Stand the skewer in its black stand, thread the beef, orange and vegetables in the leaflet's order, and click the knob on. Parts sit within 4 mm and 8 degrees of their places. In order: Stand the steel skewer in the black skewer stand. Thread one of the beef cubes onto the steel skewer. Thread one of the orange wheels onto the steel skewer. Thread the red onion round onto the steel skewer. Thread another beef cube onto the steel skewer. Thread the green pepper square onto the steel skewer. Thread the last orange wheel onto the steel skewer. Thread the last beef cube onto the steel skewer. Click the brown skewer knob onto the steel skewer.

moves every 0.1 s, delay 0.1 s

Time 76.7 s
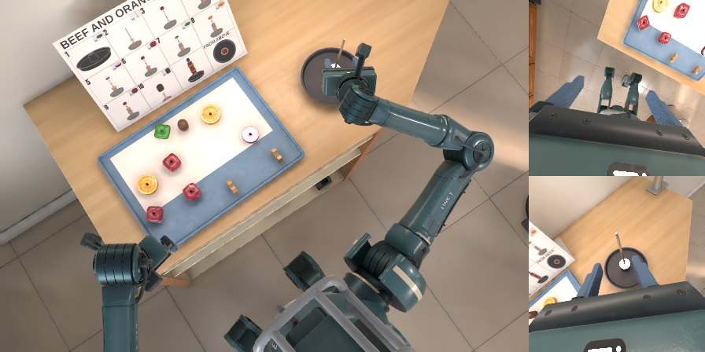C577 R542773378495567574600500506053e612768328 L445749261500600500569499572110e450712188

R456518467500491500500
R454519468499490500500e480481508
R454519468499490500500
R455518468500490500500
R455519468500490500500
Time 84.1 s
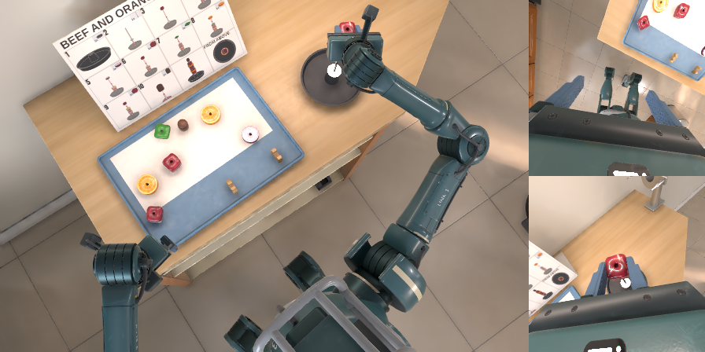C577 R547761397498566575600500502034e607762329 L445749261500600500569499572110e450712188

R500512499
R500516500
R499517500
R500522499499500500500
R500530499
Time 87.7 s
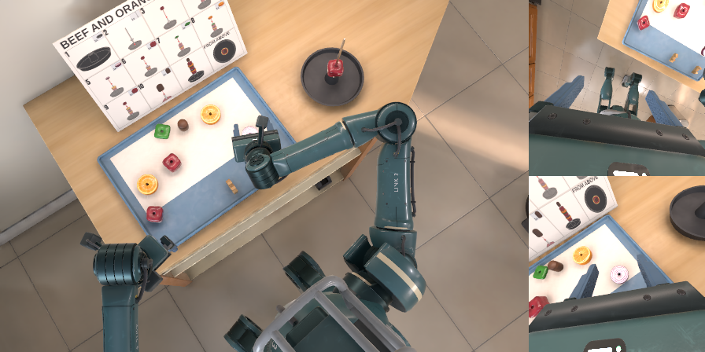C577 R486805352486567573598500519069e563757339 L445749261500600500569499572110e450712188

R449503475500495501500e450496491
R449503475500496500500e450498488
R449503475500496500500e450499484
R450503475500495500500
R450502475500495501500
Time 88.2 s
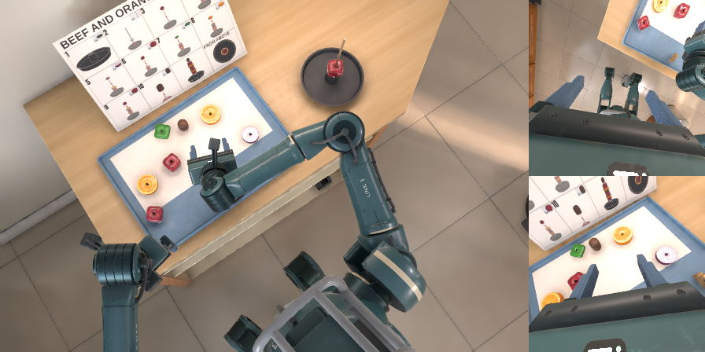C577 R459807339481567571597500526069e537757332 L445749261500600500569499572110e450712188

R449503475500495501500
R449503475500495500500
R449502475500496500500
R450502476500496501500
R458502480501496501500
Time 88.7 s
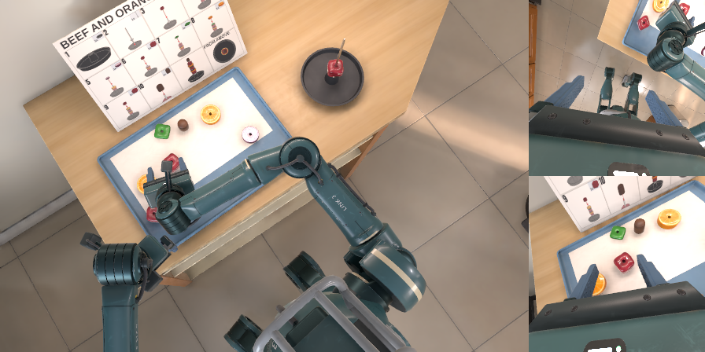C577 R432809326476568569594500533069e514761317 L445749261500600500569499572110e450712188

R468502485501497501500
R480501491
R490500496500498500500
R496499499
hold
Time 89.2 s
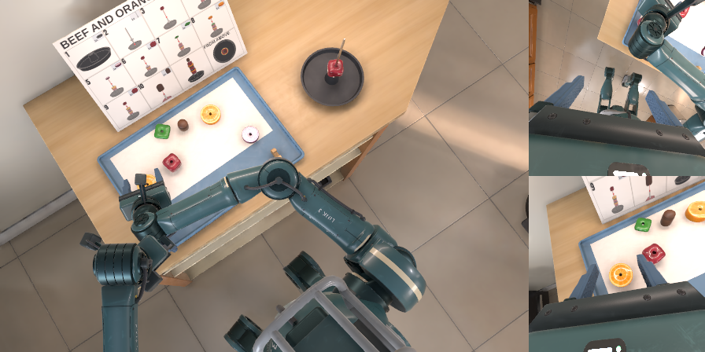C577 R423809321473567569593500536069e507763310 L445749261500600500569499572110e450712188

R500500500
hold
hold
R500510500
R500521499
R500526499
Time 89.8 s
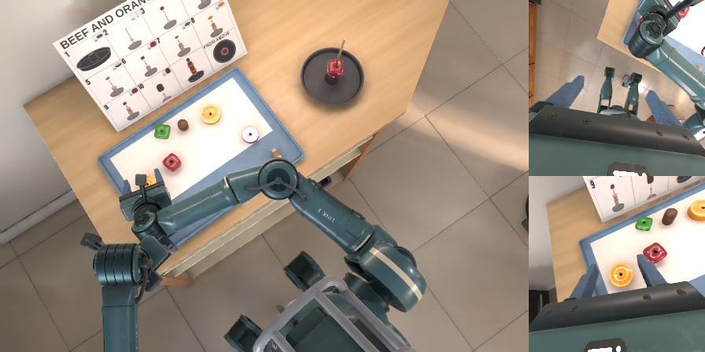C577 R422813321473567569593500536069e507765310 L445749261500600500569499572110e450712188

R500524499
R500519499
R500514500
R500507500
hold
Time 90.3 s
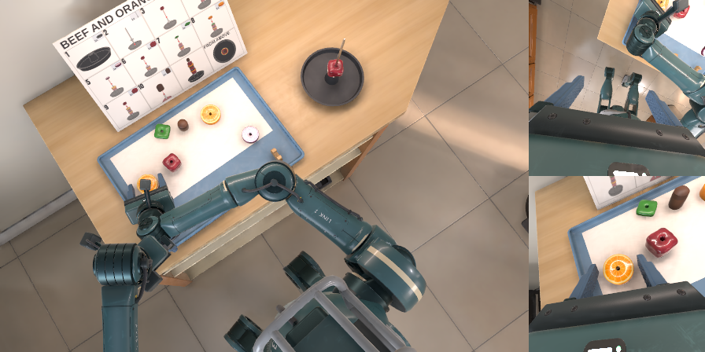C577 R422822321473567569593500536069e506770310 L445749261500600500569499572110e450712188

hold
hold
R500500500500500500477
hold
hold
hold
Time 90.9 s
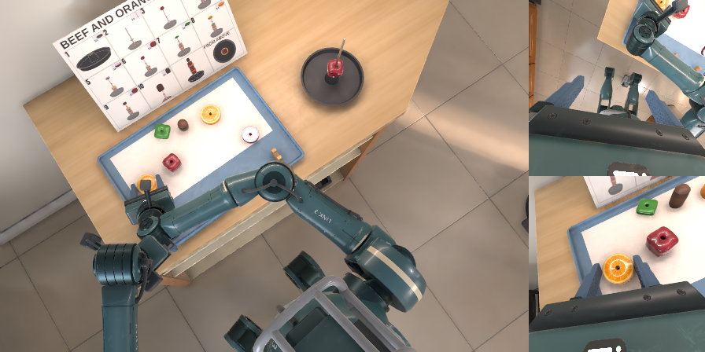C577 R422822321473567569593500536052e506770310 L445749261500600500569499572110e450712188

hold
hold
R501493501e500491499
R501479501e504485501
R506467504500501500500
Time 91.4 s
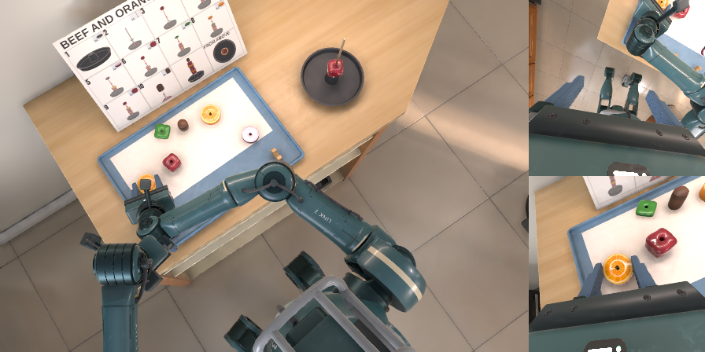C577 R423818321473567569593500537049e507767310 L445749261500600500569499572110e450712188

R516463510500502500500
R526464517500502500500
R535469522500503500500
R540474525500504500500
R542476526500504500500
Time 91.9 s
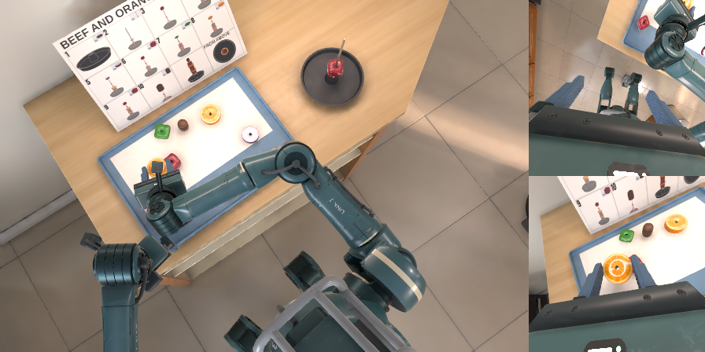C577 R437801330475567570595501533050e520756321 L445749261500600501569499572110e450712188

R542477526500504500500
R542477527500504499500
R542477527500504499500
R542477526500504500500e542487515
R542477526500503500500
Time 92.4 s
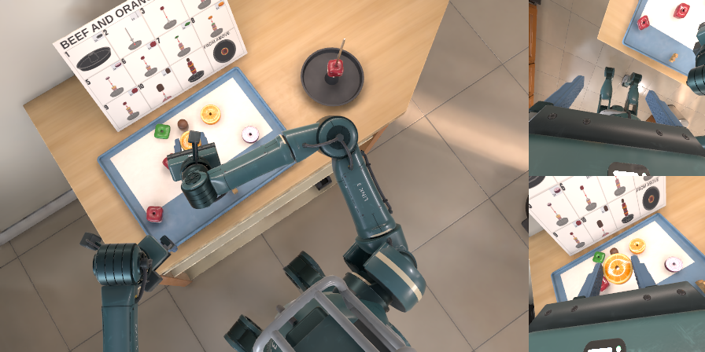C577 R459789343480567572596501526050e541750331 L445749261500600500569499572110e450712188

R542476526500503500500
R542477526500504499500
R542477526500504499500
R542477526500504500500
R542478526500504500500
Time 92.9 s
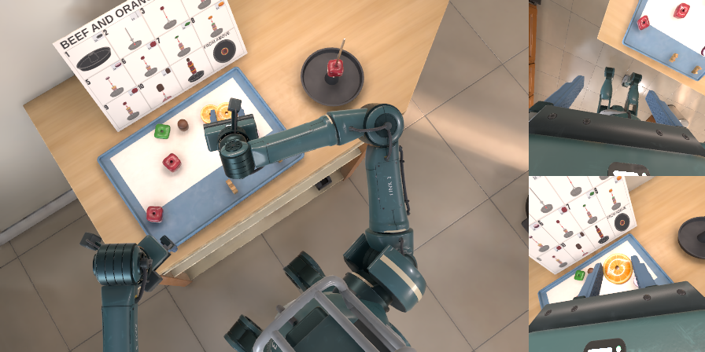C577 R482776357484567573598501521050e563748336 L445749261500600501569499572110e450712188

R542479527500504500500e539500500
R542479527500504500500
R543480526500504500500
R544481527501504500500
R544483528501504499500
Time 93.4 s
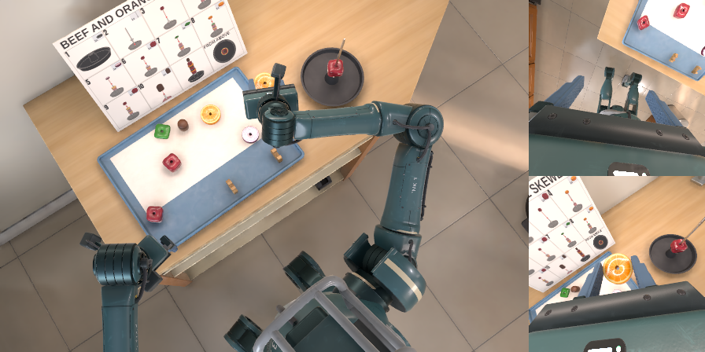C577 R504766371489567574599501514050e583750335 L445749261500600501569499572110e450712188

R544484528500504499500
R544487527500504500500
R545488527500504500500e529510494
R546492528501504500500e527511493
R546495528501504500500
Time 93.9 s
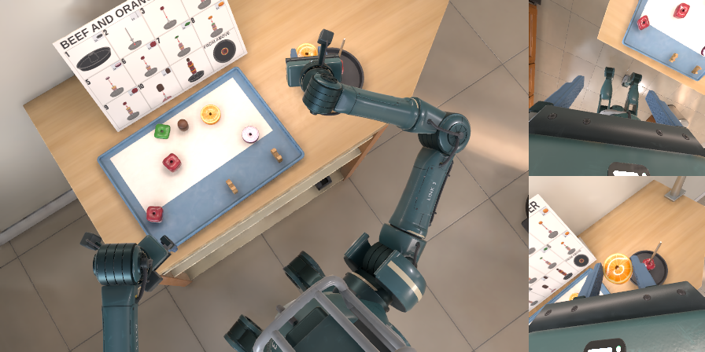C577 R528759386494567574600501507050e598756332 L445749261500600501569499572110e450712188

R543501527500503500500
R538505524500503500500
R529507518
R518505511500502500500
R508502505
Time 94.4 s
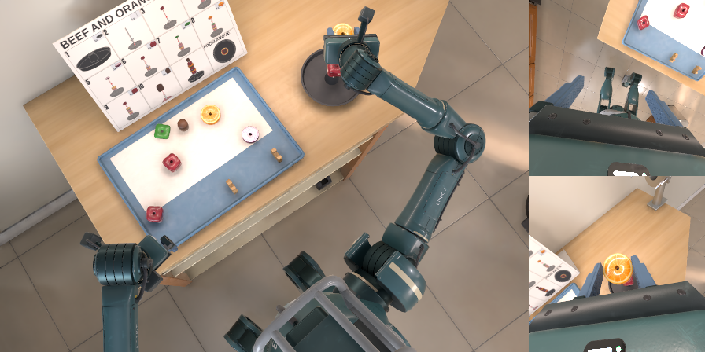C577 R546761396497567574600501503050e607764330 L445749261500600500569499572110e450712188

hold
R501500500
hold
R500500500
R499503500
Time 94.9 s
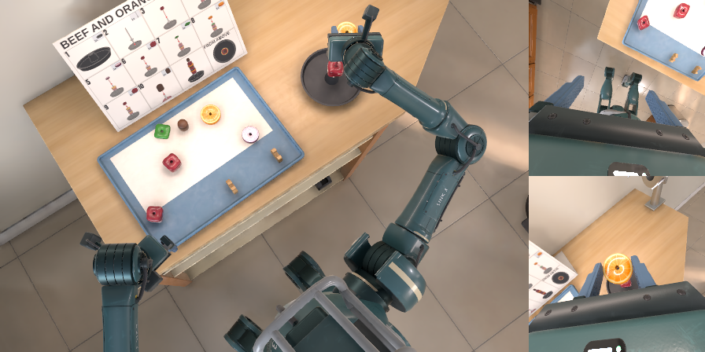C577 R547761397498567574600501502050e607764330 L445749261500600500569499572110e450712188

R499509500
R500513500
R500514500
R500515499
R500519499
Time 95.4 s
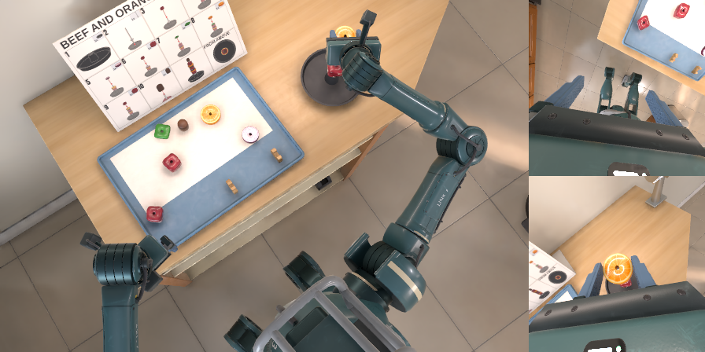C577 R547767397498567574600501502050e609767329 L445749261500600500569499572110e450712188

R500527500
R500537500
R500543500499500500500
R500546500
R500543500
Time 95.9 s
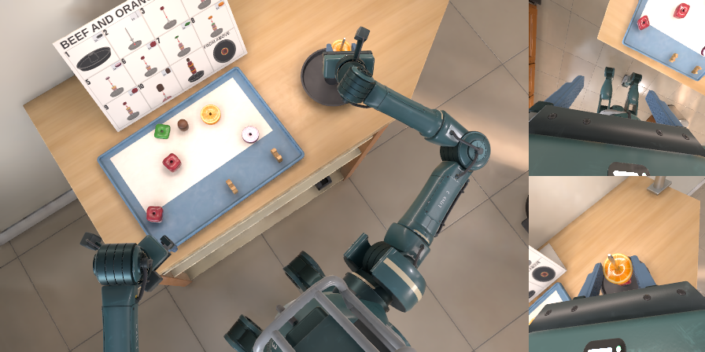C577 R546787397498567574600500502050e613773327 L445749261500600500569499572110e450712188

R500538500
R500529499499500500500
R500520499
R500512499
hold
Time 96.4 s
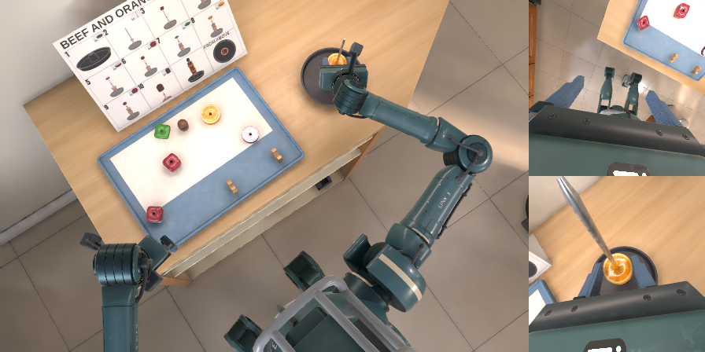C577 R546801397498568574600500502050e615776326 L445749261500600500569499572110e450712188

hold
hold
R500500501499500500518
R500498500
R500492496500500500500
R500487490
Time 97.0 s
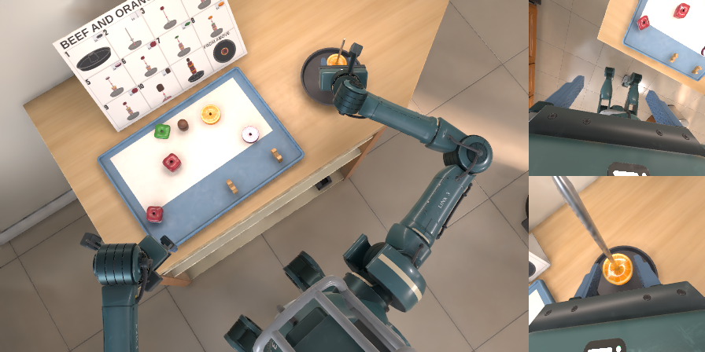C577 R546800397498568573600500502067e615776326 L445749261500600500569499572110e450712188

R500489476
R497493463
R484499460
R470504464e484487510
R459510470e472479518
